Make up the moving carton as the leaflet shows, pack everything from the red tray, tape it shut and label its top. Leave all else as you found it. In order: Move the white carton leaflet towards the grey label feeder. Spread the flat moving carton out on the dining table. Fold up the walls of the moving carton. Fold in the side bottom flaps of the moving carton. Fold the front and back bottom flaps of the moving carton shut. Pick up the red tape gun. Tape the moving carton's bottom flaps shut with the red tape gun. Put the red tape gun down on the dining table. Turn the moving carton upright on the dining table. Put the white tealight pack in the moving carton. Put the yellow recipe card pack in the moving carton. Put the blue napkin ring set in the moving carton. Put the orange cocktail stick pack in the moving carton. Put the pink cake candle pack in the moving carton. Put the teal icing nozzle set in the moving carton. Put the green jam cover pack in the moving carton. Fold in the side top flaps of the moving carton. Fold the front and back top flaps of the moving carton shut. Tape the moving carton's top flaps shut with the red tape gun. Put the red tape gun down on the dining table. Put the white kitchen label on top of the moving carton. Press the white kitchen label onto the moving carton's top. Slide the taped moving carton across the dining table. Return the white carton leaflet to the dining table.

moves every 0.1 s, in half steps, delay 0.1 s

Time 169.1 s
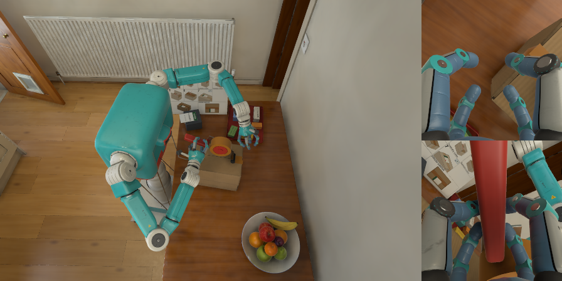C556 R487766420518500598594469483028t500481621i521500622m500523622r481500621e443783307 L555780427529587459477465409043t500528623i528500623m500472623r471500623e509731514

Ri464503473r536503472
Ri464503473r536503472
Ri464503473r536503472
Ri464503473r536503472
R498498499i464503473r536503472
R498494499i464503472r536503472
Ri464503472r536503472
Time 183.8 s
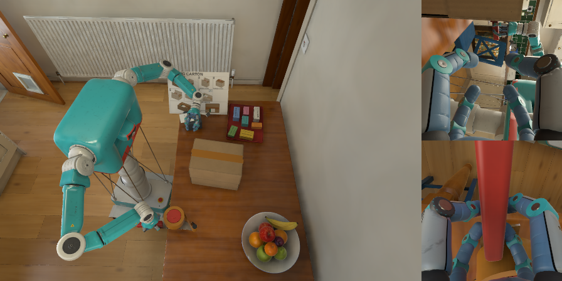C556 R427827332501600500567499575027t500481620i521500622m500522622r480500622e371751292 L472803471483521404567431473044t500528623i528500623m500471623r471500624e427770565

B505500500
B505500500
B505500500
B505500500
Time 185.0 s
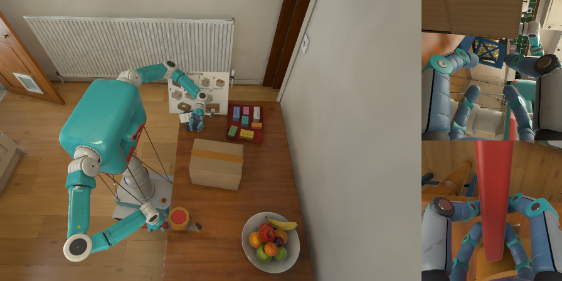C556 R433827331501600500567499575027t500481620i521500622m500522622r480500622e377751291 L479803470483521404567431473044t500528623i528500623m500471623r471500624e433770564

hold
B502500500
hold
B502500500
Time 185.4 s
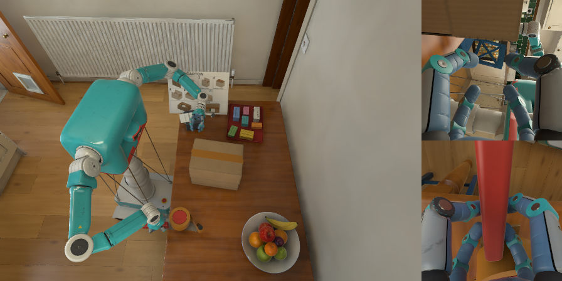C556 R434827331501600500567499575027t500481620i521500622m500522622r480500622e378751291 L480803470483521404567431473044t500528623i528500623m500471623r471500624e434770564

hold
hold
B503500500
Ri462501471m500460465r539501467 B514500500
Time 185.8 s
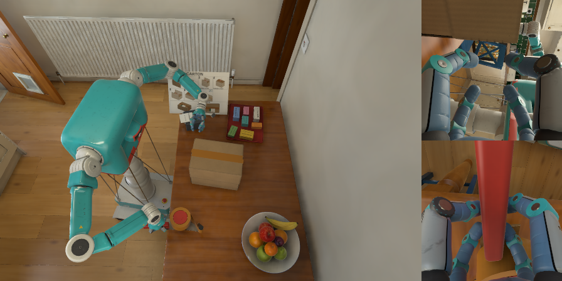C556 R435827331501600500567499575027t500481620i521500622m500522622r480500622e379751290 L480803470483521404567431473044t500528623i528500623m500471623r471500624e435770563

Ri462501471r539501467 B528500500
Ri462501471r539501467 B540500500
Ri462501471r539501467 B550500500
Ri462501471r539501467 B554500500
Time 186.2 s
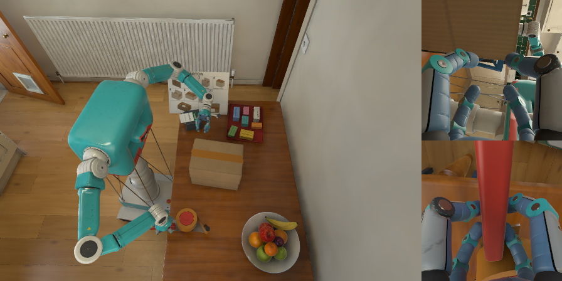C556 R446827329501600500567499575027t500481620i521500622m500522622r480500622e390751289 L491803468483521404567431473044t500528623i528500623m500471623r471500624e446770562

Ri462501471r539501467 B552500500
Ri462501471r539501467 B546500500
Ri462501471r539501467 B535500500
Ri462501471r539501467 B521500499
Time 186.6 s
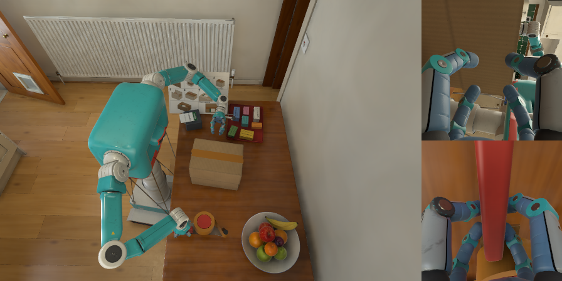C556 R470827324501600500567499575027t500481620i521500622m500522622r480500622e415751284 L515804464483521404567431473044t500528623i528500623m500471623r471500624e470770557

Ri462501471r539501467
Ri462501471r539501467
Ri462501471r539501467
Ri462501471m500460464r539501467
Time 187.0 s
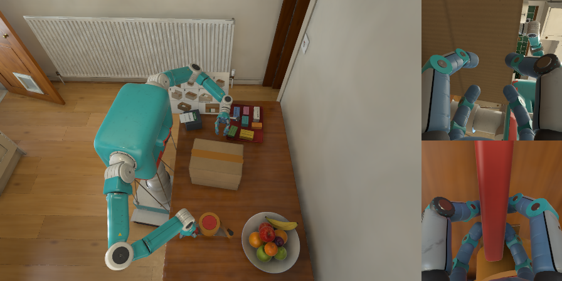C556 R473827324501600500567499575027t500481620i521500622m500522622r480500622e417751284 L518803463483521404567431473044t500528623i528500623m500471623r471500624e473770557

Ri462501471r539501467
Ri462501471r539501467
Ri462501471r539501467
Rt500524485i462501471r539501467
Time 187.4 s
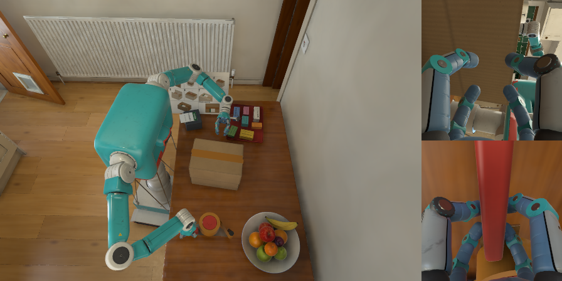C556 R473827324501600500567499575027t500481620i521500622m500522622r480500622e417751284 L518803463483521404567431473044t500528623i528500623m500471623r471500624e473770557

Ri462502471r539501467
Ri462502471r539501467
R498506499501502496500i462502471r539501467
R499530498501504496500i462502471r539501467
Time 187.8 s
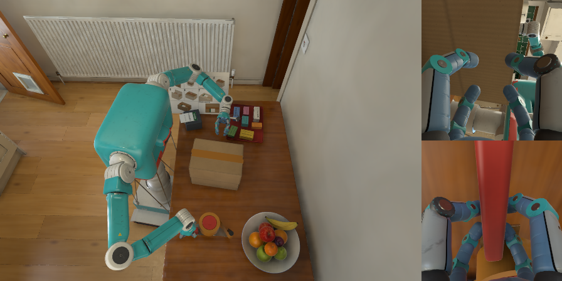C556 R473827324501600500567499574027t500481620i521500622m500522622r480500622e416752284 L518803463483521404567431473044t500528623i528500623m500471623r471500624e472770557

R499542496501506498500i462502471r539501467
R501540498i462502471r539501467
R500530500i462502471r539501467
R499524502i462502471r539501467
